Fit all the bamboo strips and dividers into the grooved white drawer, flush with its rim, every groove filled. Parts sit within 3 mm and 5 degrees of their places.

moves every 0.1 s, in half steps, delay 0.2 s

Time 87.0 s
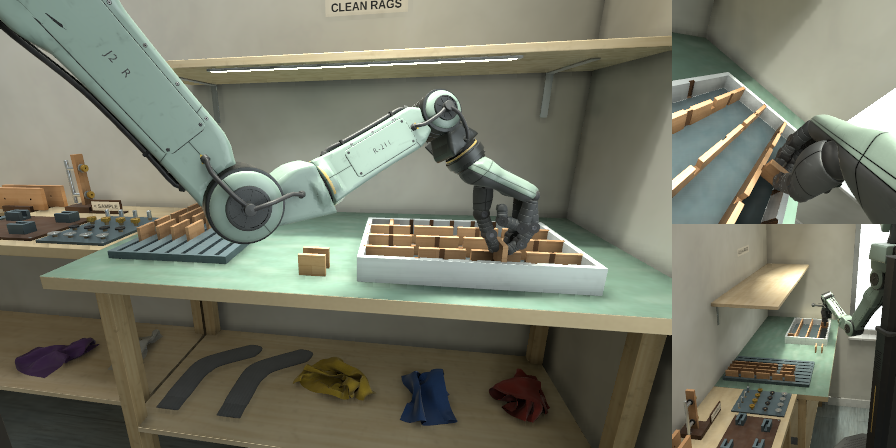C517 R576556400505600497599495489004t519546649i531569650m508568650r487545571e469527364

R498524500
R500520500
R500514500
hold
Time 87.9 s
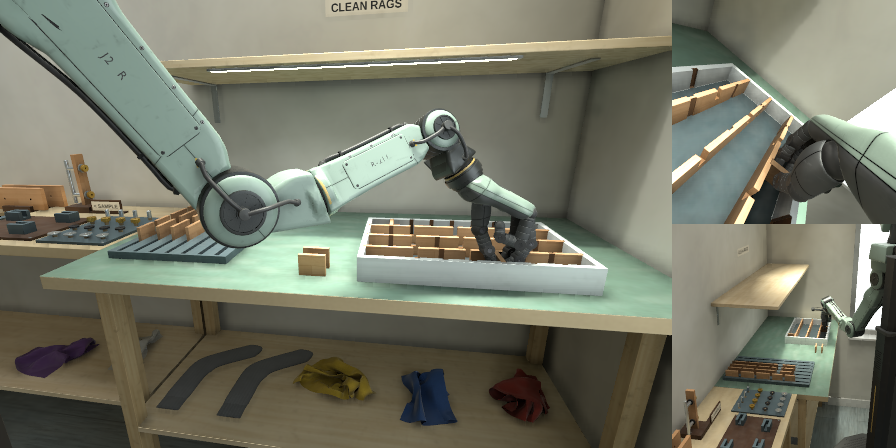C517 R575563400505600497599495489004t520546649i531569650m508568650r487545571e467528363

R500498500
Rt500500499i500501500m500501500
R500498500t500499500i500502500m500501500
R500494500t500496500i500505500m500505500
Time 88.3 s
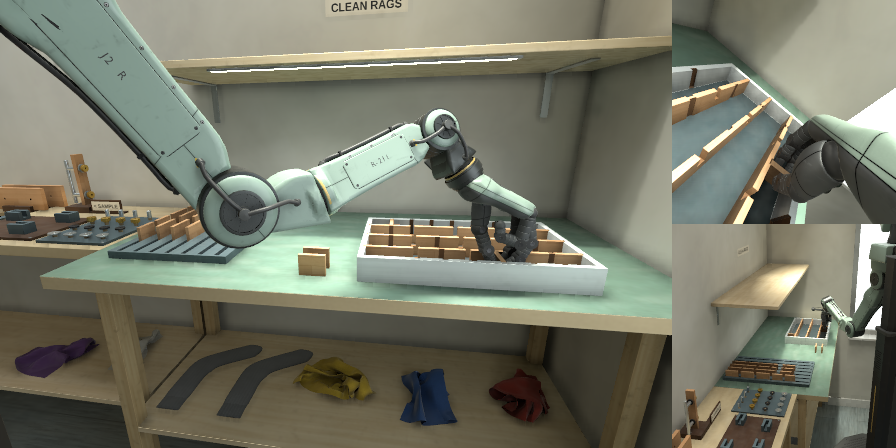C517 R575563400505600497599495489007t520544649i531571650m508570650r487545571e467528363

R500488500t500496500i500504500
R500468500t500496500i500502500m500502500r500501503
R496448502500498500500i500499500r500501505
R472450505500488500500t500499500r500502507
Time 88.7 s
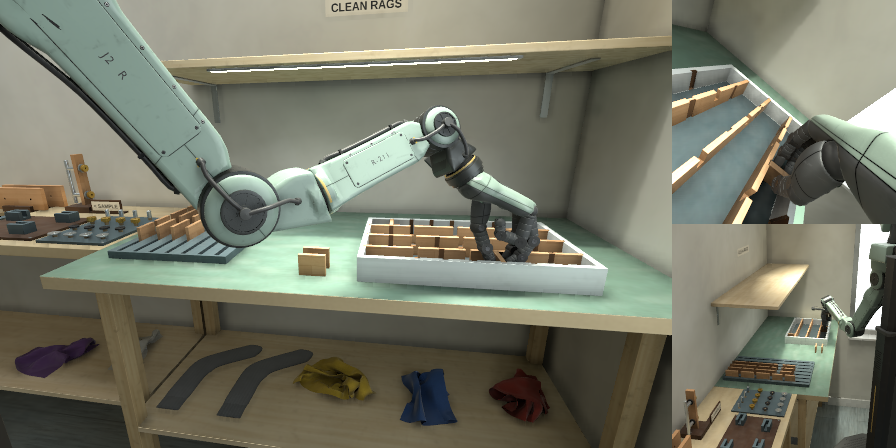C517 R575561400505600497599495489014t520541649i531575650m508574650r487545571e468528364

R446464512500474502500i499499500
R417482517500458502500r500502504
R399496522502448502500
R389502524502444504500
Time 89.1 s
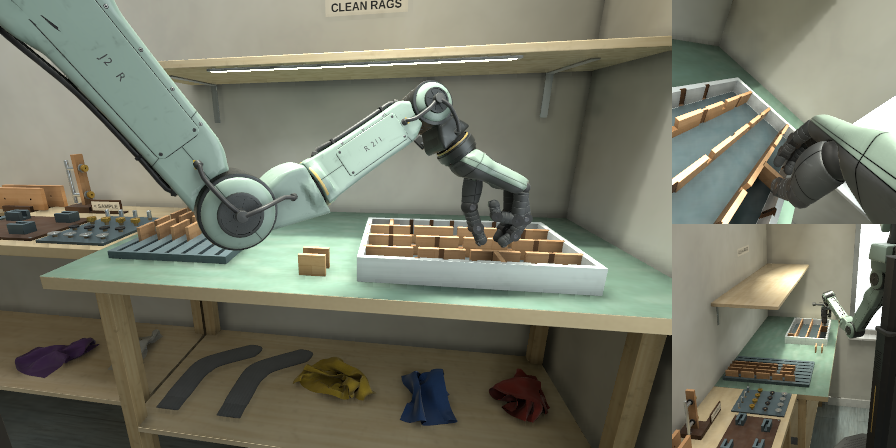C517 R569551401505600497600495499015t519539649i531574650m508574650r487547577e465529363

R387502524500442504500
R387502524500440504500
R387502524500440504500
R387502526500442506500
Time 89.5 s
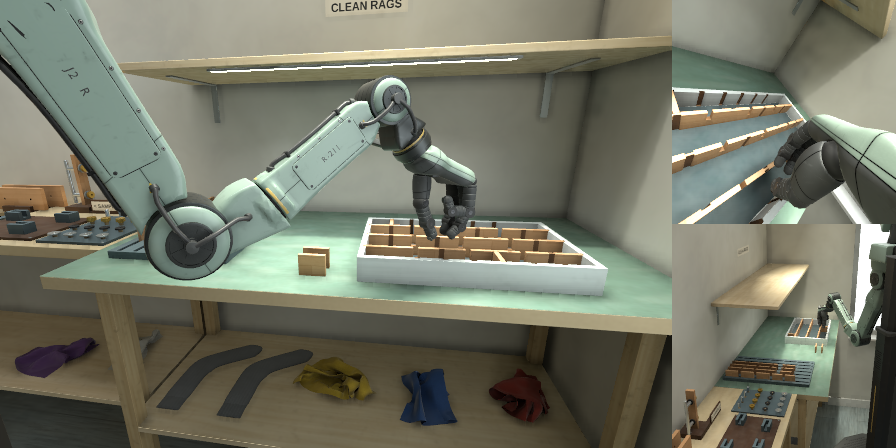C517 R546550407505600500592495540015t519539649i530574650m508574650r487549579e451537356

R387502526500442506500
R387502526500442504500
R389502524500442504500
R393502524500444506500
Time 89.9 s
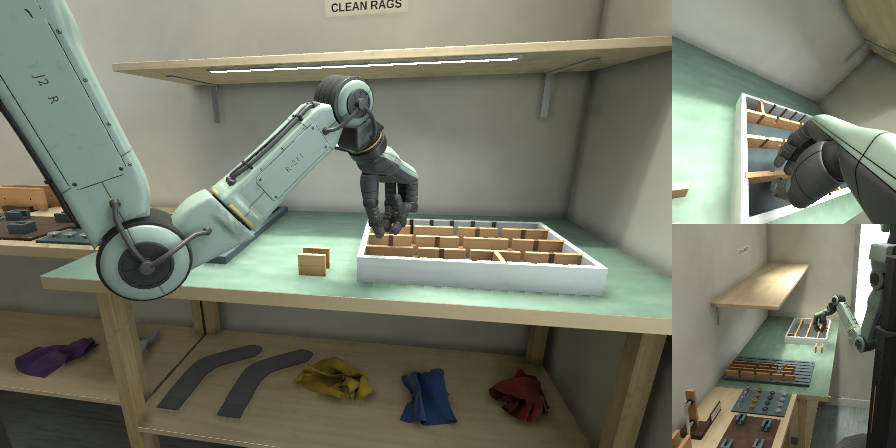C517 R521550412503600501566497576015t519539649i530574650m508574650r487549579e440541351

R401502522500450506500
R419512517498458504500
R442524512498468502500
R468532507500482504500
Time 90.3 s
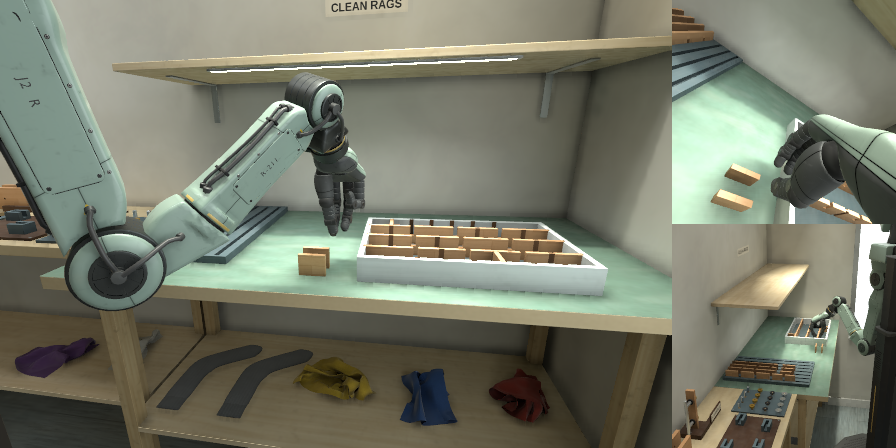C517 R498551418502600501530499596015t519539649i530574650m508574650r487549579e433542348

R490532504
R500520500
R500508500
hold
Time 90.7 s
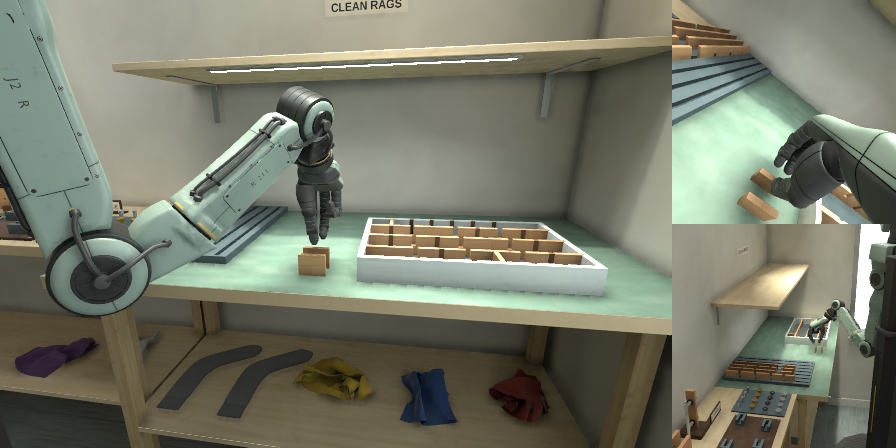C517 R489557419500600500515500599015t519539649i530574650m508574650r487549579e429543346

hold
R500512500
R500526500500502500500
R500528500
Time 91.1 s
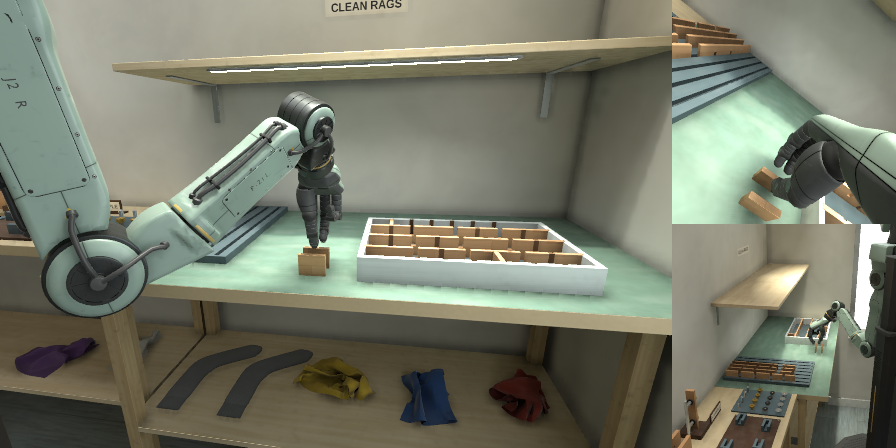C517 R489558419500600500515500599015t519539649i530574650m508574650r487549579e428543346

R498522500
R498516500
R500510500
hold
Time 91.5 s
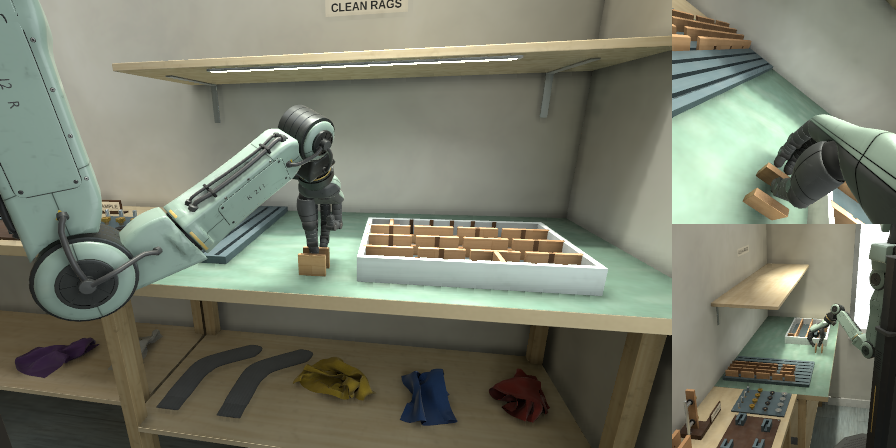C517 R489563419500600500516500599015t519539649i530574650m508574650r487549579e426543344

hold
R500500500
hold
Rt500502500i500497500m500497500
Rt500505500i500494500m500494500
Rt500505500i500494500
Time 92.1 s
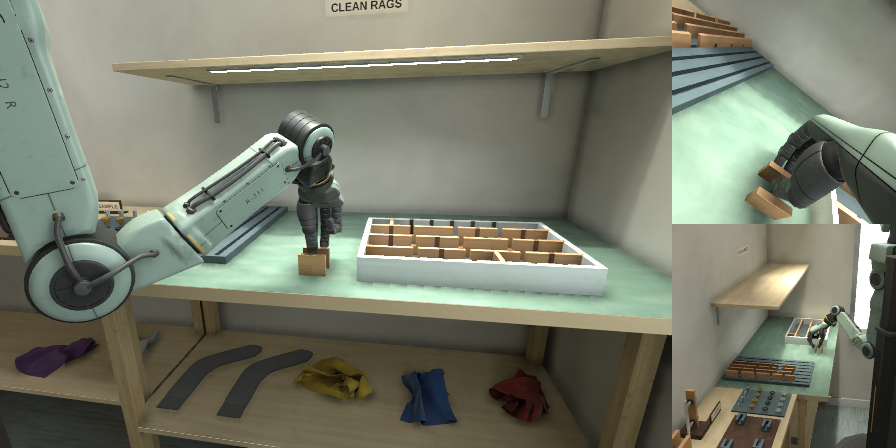C517 R489564419500600500516500599015t519539649i530574650m508574650r487549579e425543344

Rt500505500i500494500m500494500
Rt500500499m500497500
Rt500506498i500497498m500497498
Rt501513496i499495498m500495497r500500497
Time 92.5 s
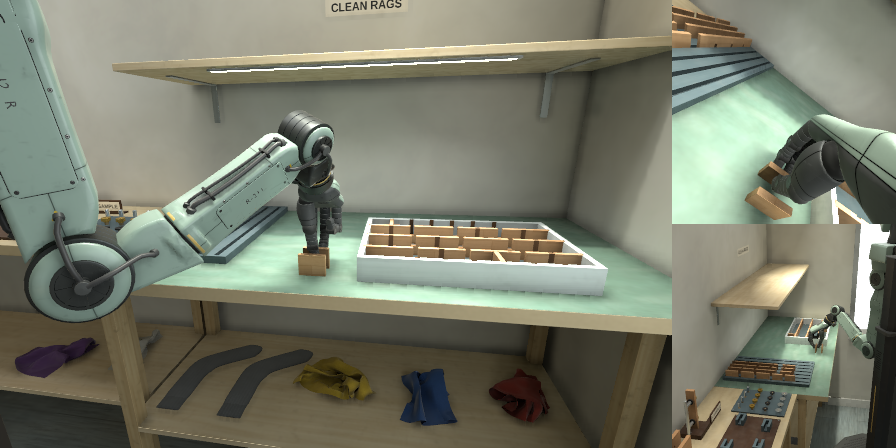C517 R489564419500600500516500599006t519542649i531568651m508568651r487549579e425543344

Rt502518494i499494497m500494496r500500496
Rt502516495
Ri498492497m499492496r500500497
Rr500500497
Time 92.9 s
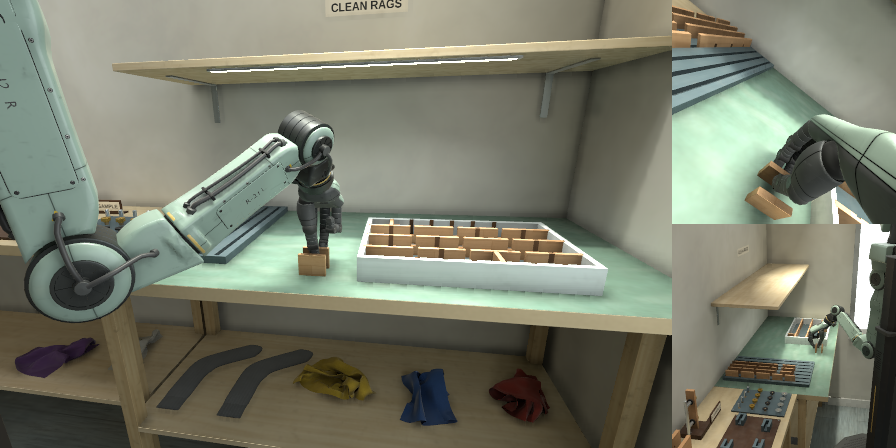C517 R489565419500600500516500599004t520544648i531567650m508568650r487549576e425543344

Rr500500497
Rr500500497
Rr500497499
Rr500497499
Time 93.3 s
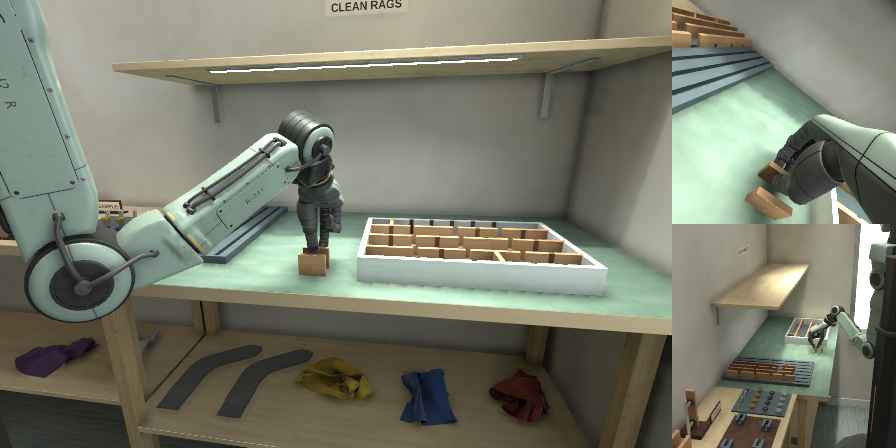C517 R489565419500600500516500599004t520544648i530567650m508567650r487549573e425543344

hold
hold
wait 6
R500496500
R500490500
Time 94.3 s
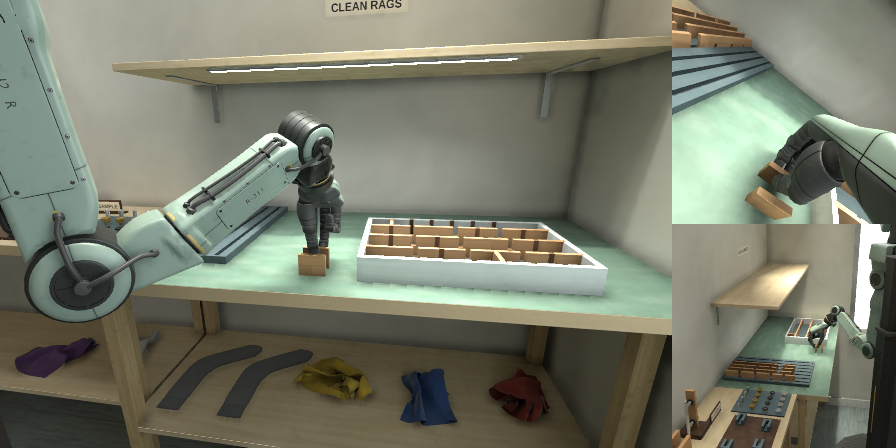C517 R489565419500600500516500599004t520544648i530567650m508567650r487546571e425543344

R500482500
R500474500
R500468500
R500464500
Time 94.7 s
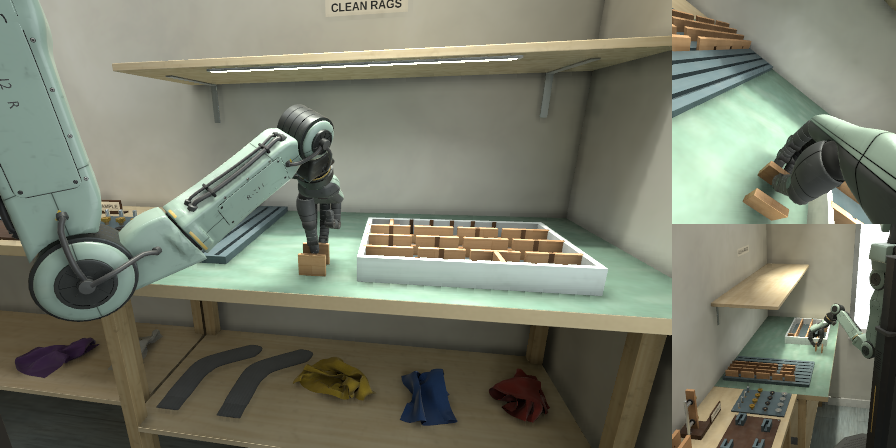C517 R489562419500600501516499599004t520544648i530567650m508567650r487546571e426543345

R500464500
R502466500500500500500
R512462496500504500500
R530462493500512500500
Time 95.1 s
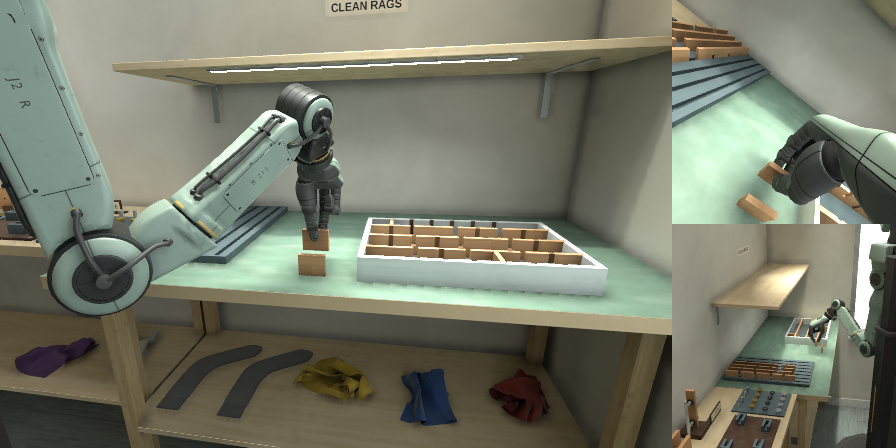C517 R489554419500600501516499599004t520544648i530567650m508567650r487546571e429543347

R562474488502524502500
R591488481502536502500
R605498476502542502500
R611500476502544502500
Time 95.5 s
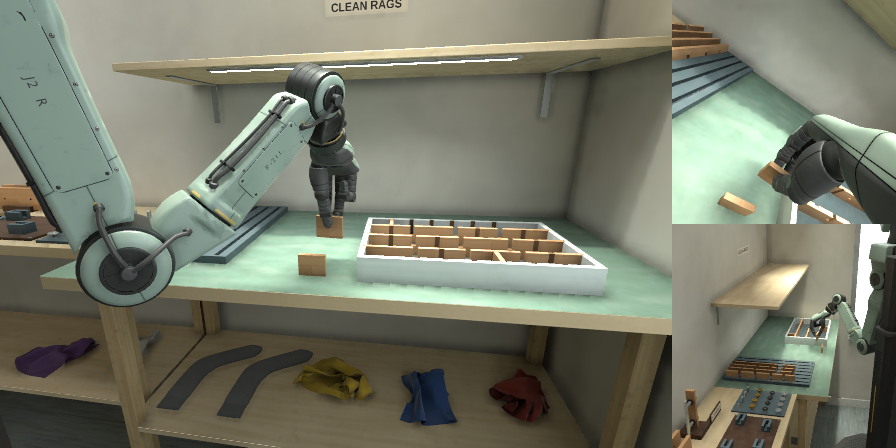C517 R499547417499600502529499596004t520544648i530567650m508567650r487546571e436542350

R613500476502546502500
R615500476500546500500
R615500476500546498500
R613500474502548498500
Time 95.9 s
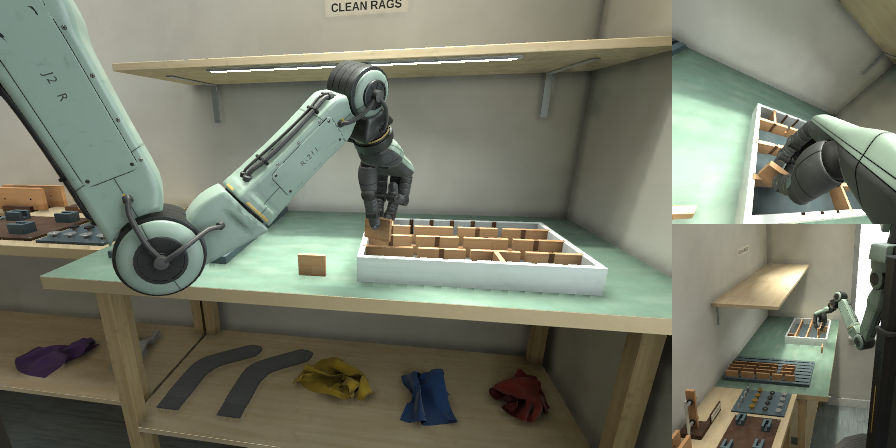C517 R524547412497600504560499580004t520544648i530567650m508567650r487546571e446539352

R613500476502546498500
R613500476502546498500
R613502476502546498500
R613502476502546498500
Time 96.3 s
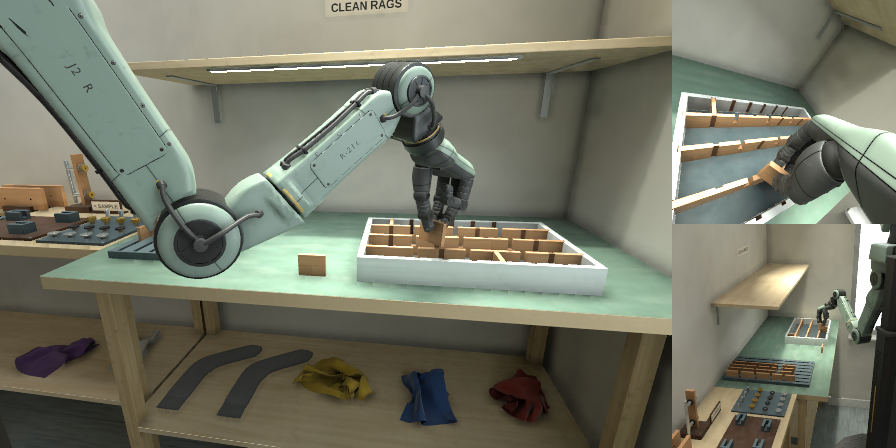C517 R549547406498600506584499555004t520544648i530567650m508567650r487546571e457535355

R613500476502546498500
R611500476502546496500
R605500478502544496500
R595500480502540496500
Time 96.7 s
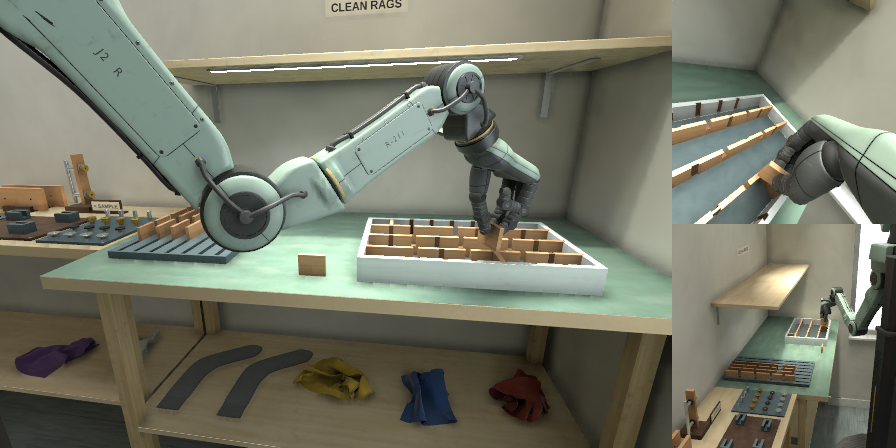C517 R575547401500600508597499522004t520544648i530567650m508567650r487546571e471527358

R581502483502534496500
R565504486502526496500
R546508492500520498500
R530512495500514498500
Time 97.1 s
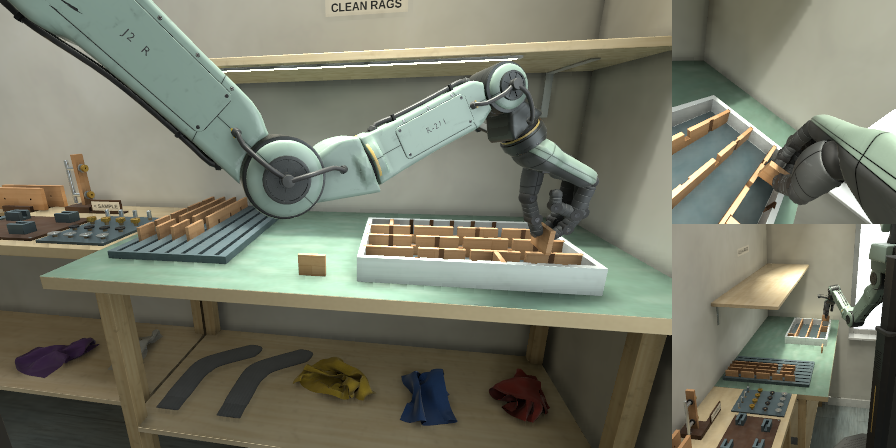C517 R594547396503599510600498494004t520544648i530567650m508567650r487546571e483518361

R514508499
hold
R500500500
hold
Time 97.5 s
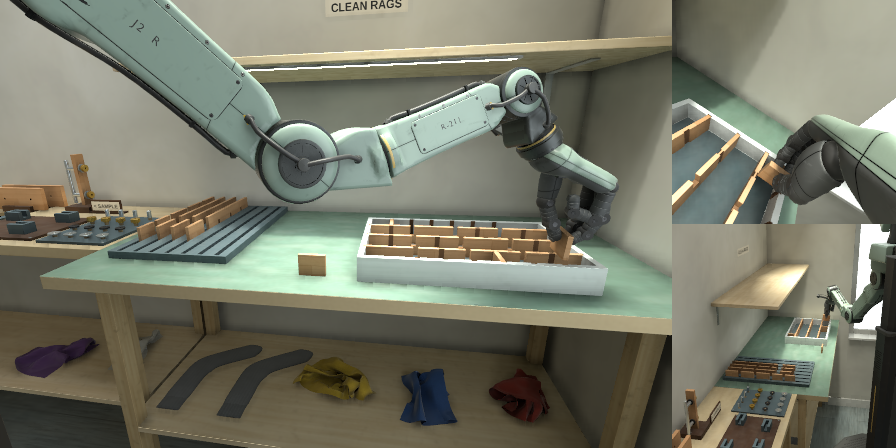C517 R600549395504599510599497486004t520544648i530567650m508567650r487546571e488513363

hold
R500504502498500498500
R500506500498498498500
R500508500500498498500
R500508500
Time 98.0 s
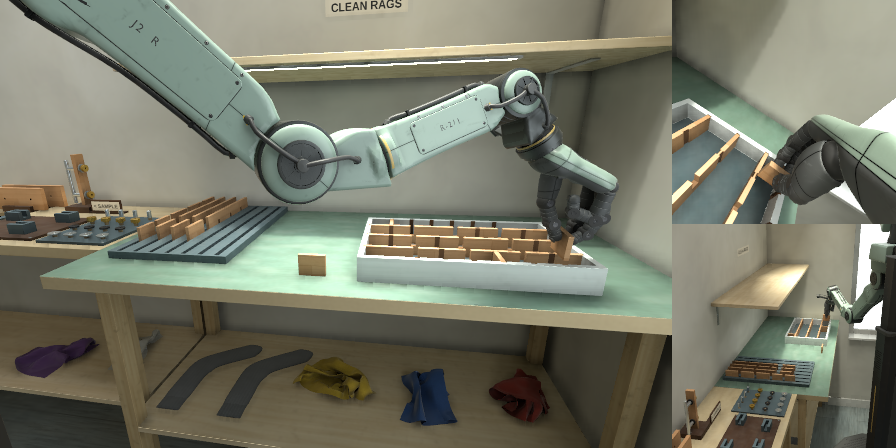C517 R600549395505599509599496486004t520544648i530567650m508567650r487546571e487513363

R500508500
R500508500
R500506496
R498502494
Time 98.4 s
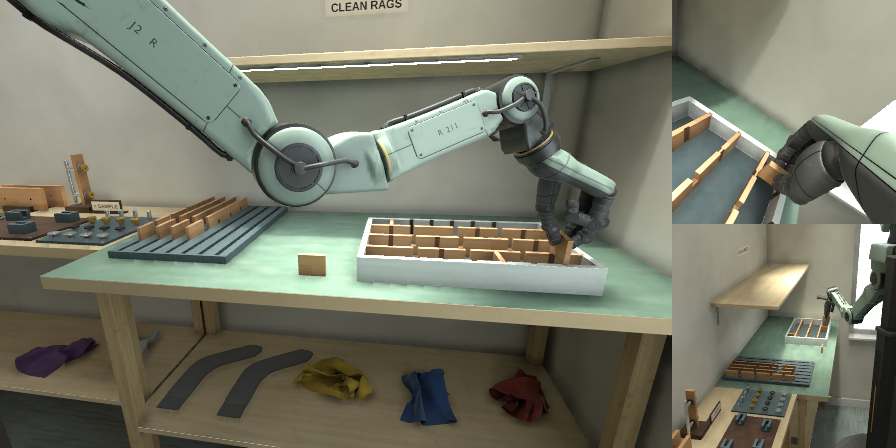C517 R600551395506599509599495487004t520544648i530567650m508567650r487546571e487514362

R500502498494500502500
R502504504488500502500
R502506508486500501500
R500506508488500502500
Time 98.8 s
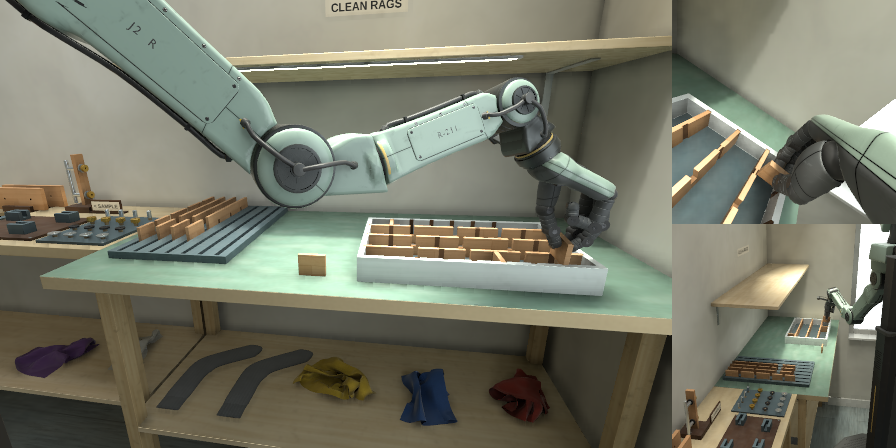C517 R600552395505600508599496487004t520544648i530567650m508567650r487546571e487514363

R500502504
hold
hold
hold
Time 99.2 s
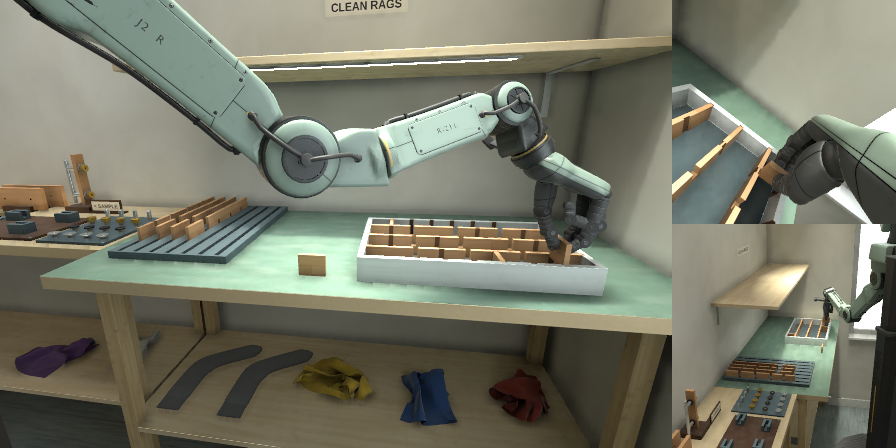C517 R601553396504600500599496488004t520544648i530567650m508567650r487546571e488512365

R500510502498500500500
R500520502
R500526502
R500526500500498500500
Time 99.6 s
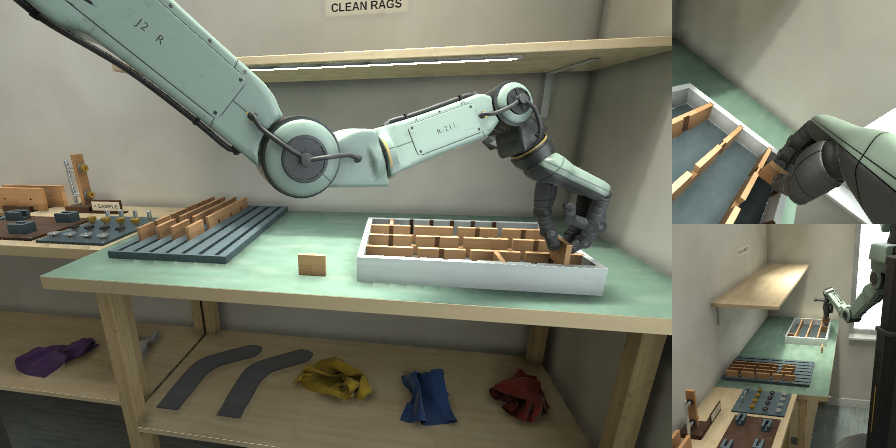C517 R601554396504600499599496488004t520544648i530567650m508567650r487546571e488512366

R500524500
R500524498
R500518500
R500512500
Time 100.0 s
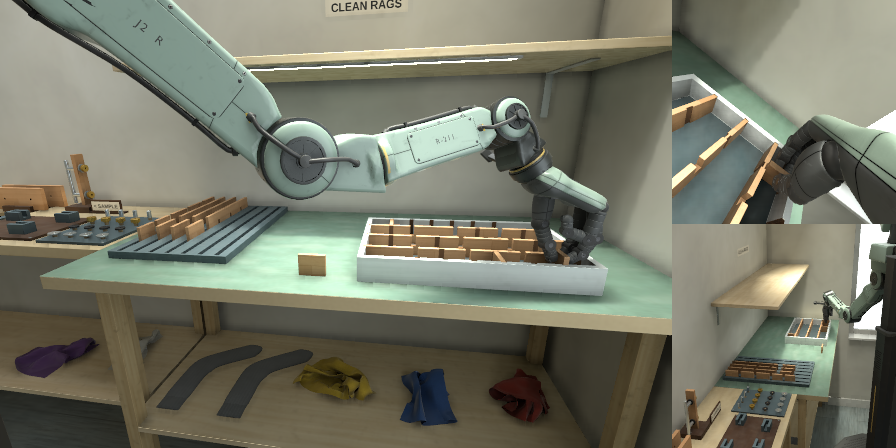C517 R601560396504600499599496489004t520544648i530567650m508567650r487546571e487512365

hold
hold
R500502500
hold
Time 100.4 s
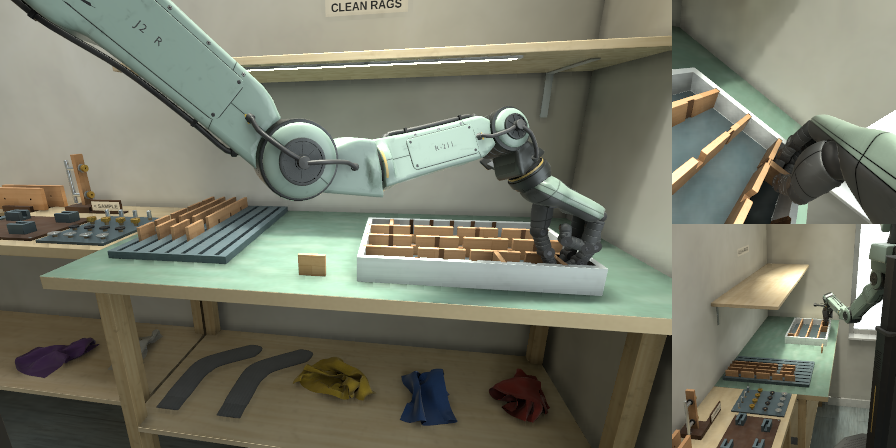C517 R601563396504600499599495489004t520544648i530567650m508567650r487546571e487513365

Rt501511497i499494498m500494498
R500500500t500504499i500498499m500498499
Rt500499500i500501500m500501500
R500498500
Rt500499500i500501500m500501500
Ri500501500m500501500
Rt500497500i500503500m500503500
R500496500t500496500i500503500m500503500
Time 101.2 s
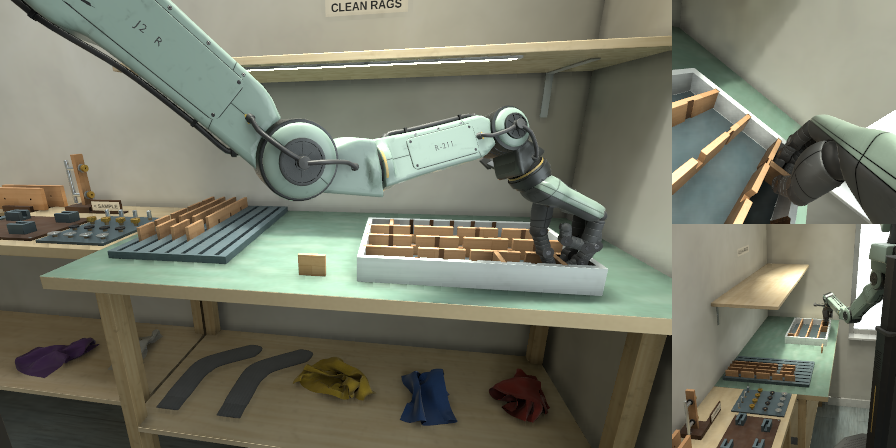C517 R601562396504600499599495489008t520542649i531569650m508569650r487546571e487513365

R500488500t500497500i500503500m500503500r500500501
R500466500t500499500i500502500m500502500r500501505
R496448500r500501505
R474450503500490500500m500501500r500502505
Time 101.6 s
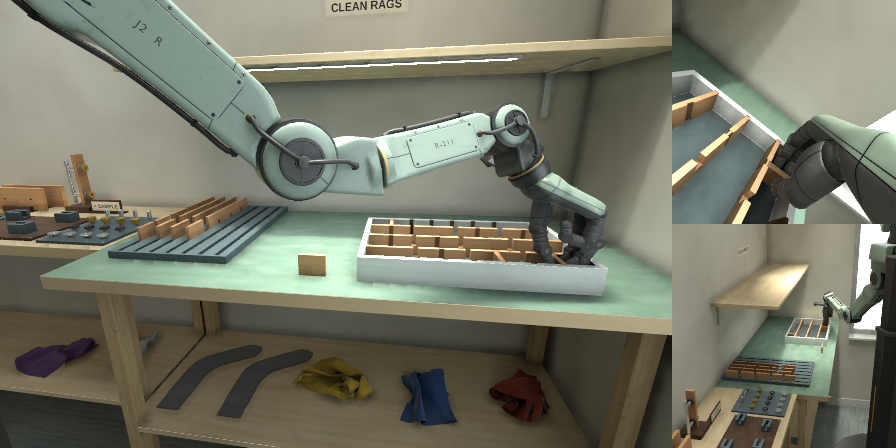C517 R601561396504600499599496489014t519539649i531572650m508572650r487546572e487513365

R448464506500480500500r500502504
R424482507500472500500
R410496511500466500500
R400502510500460500500
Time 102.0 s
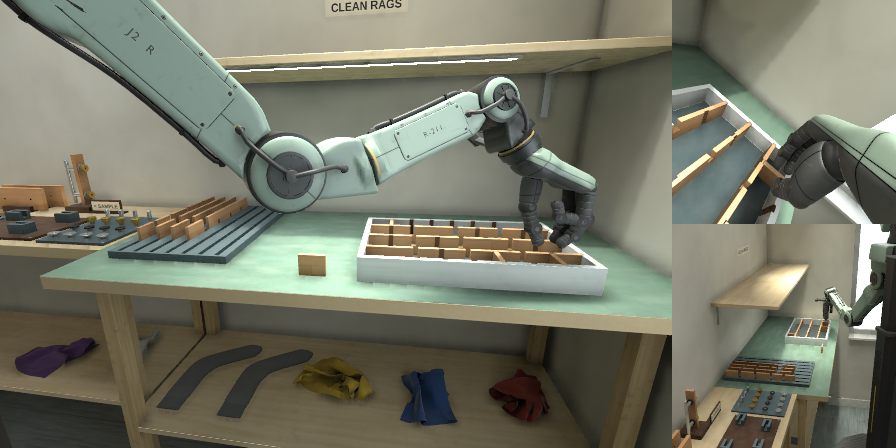C517 R593551397506600500600494499015t519539649i531573650m508573650r487548578e483517364

R391502512500456500500r500500501
R385502512500454502500
R381504511500454502500
R383504512502454502500
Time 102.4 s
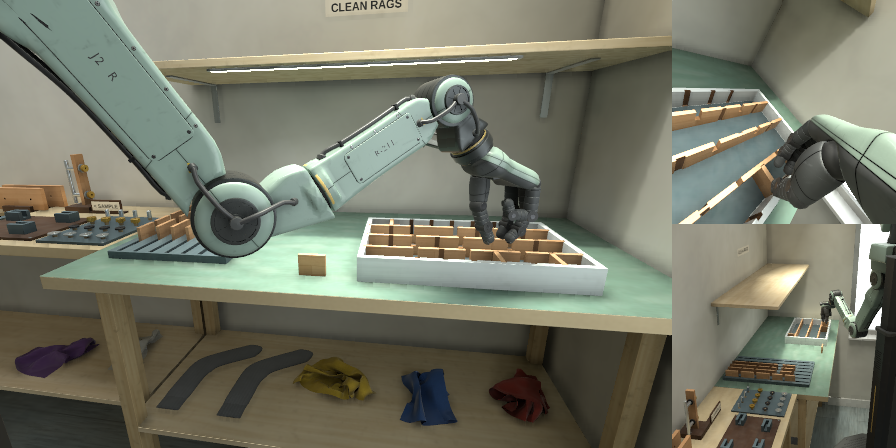C517 R570550400507600501595493529015t519539649i531573650m508573650r487548579e467529358

R383502514502454502500
R383502512502454502500
R383502512502454502500
R383502512502454502500
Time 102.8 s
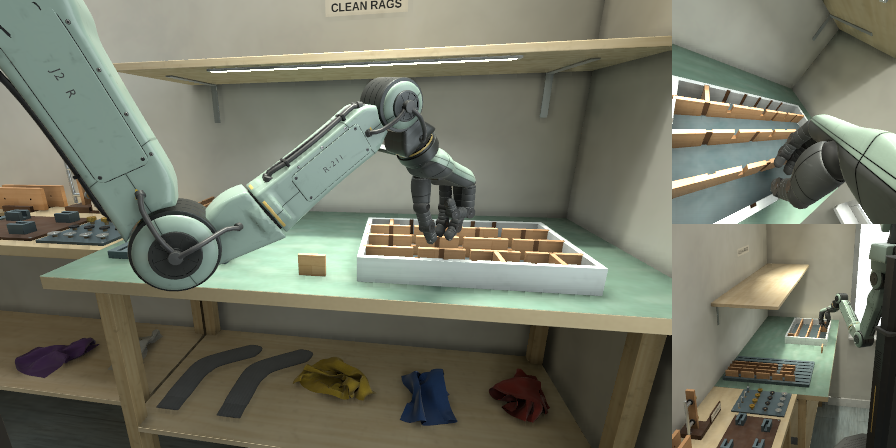C517 R544550403507600504579492560015t519539649i531573650m508573650r487548580e451537352

R383502514502454502500
R385502514500454502500
R383502514500452502500
R389502512502454504500
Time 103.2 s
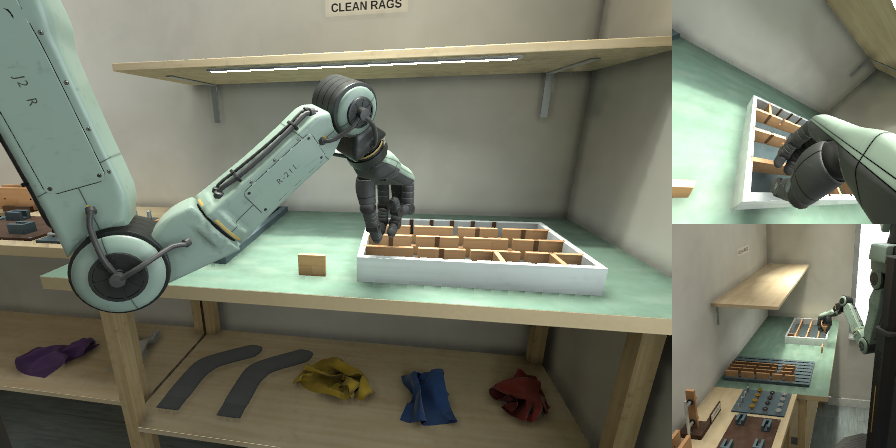C517 R519550406506600507554491584015t519539649i531573650m508573650r487548580e437542347

R398502510502460504500
R416510509502466502500
R436522508502474502500
R460530504500484504500
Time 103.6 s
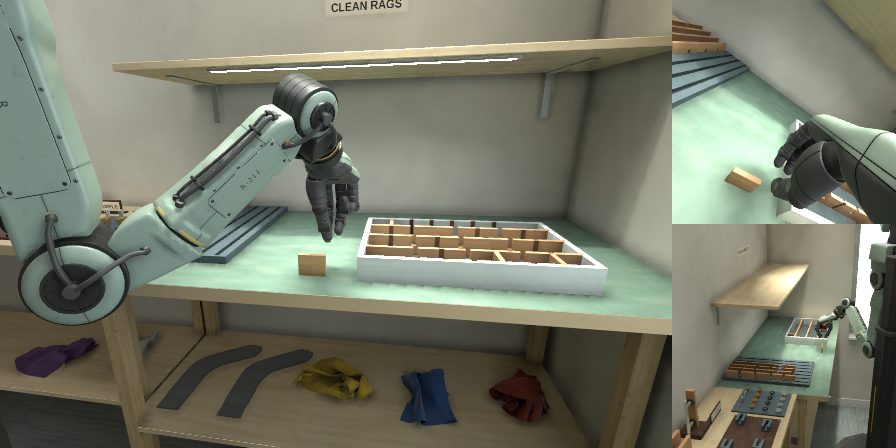C517 R495551408504600509525491596015t519539649i531573650m508573650r487548580e426543343

R484532503
R498526500
hold
hold
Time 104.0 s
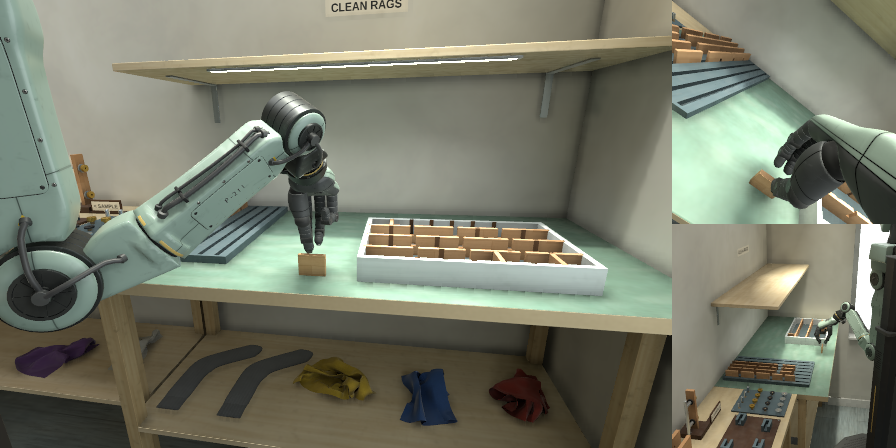C517 R488557409502600509515491598015t519539649i531573650m508573650r487548580e420543340

R500502500
R500514500
R500524500
R500526500
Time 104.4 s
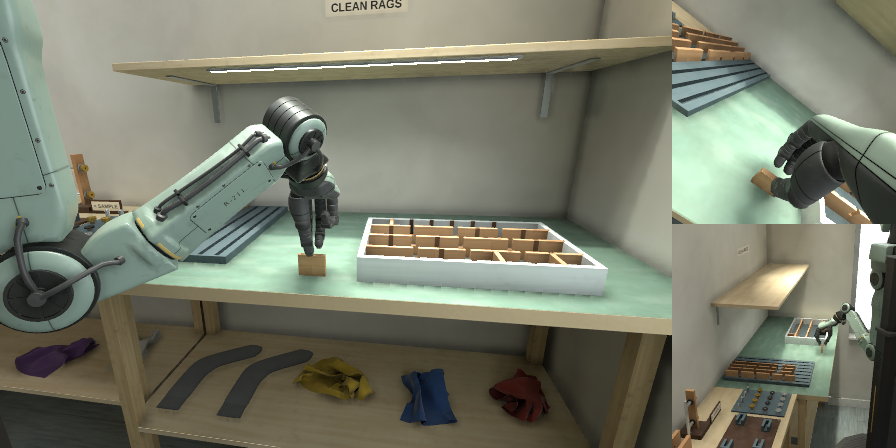C517 R488558409501600509515491598015t519539649i531573650m508573650r487548580e419543340

R500522500
R500516500
R500510500
R500504500
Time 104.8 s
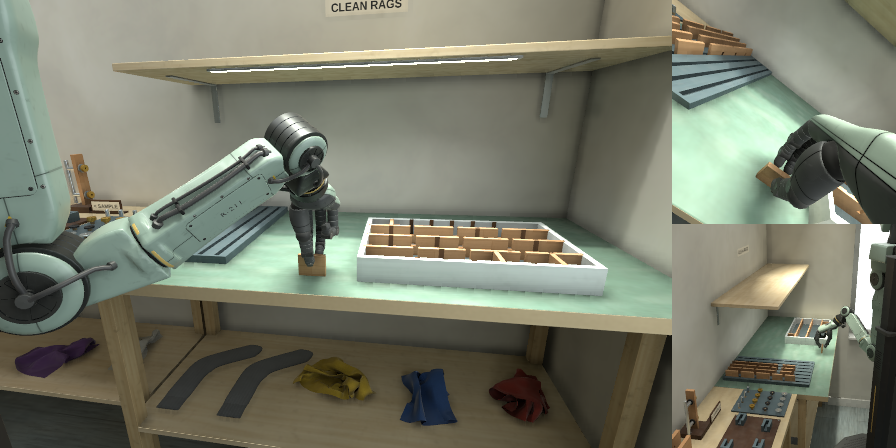C517 R488564409501600509515491598015t519539649i531573650m508573650r487548580e417543339

hold
R500500500
hold
Rt500502500i500498500m500498500
Rt500505500i500494500m500495500
Rt500505500m500495500
Rt500505500i500494500m500494500
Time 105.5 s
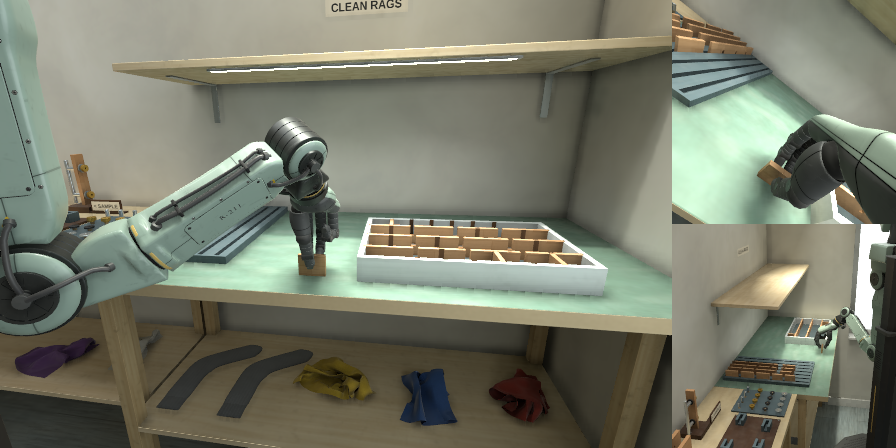C517 R488565409501600509515491598013t520540649i531572650m508572650r487548580e416543338

Rt500499500i500494500m500494500
Rt500504499i500497499m500498499
Rt501511497i499496498m500497498r500500497
Rt502518494i498495497m499496497r500500496
